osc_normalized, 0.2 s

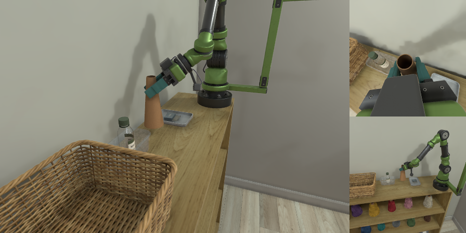R 391 -152 162, 41 -71 -58, -86 -50 0, 42. Camera 947 148 357, -85 -32 -42, -35 94 -1

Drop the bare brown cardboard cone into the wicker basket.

[0.152, 0.084, 0.187, -0.016, -0.025, 0.053, 0.19]
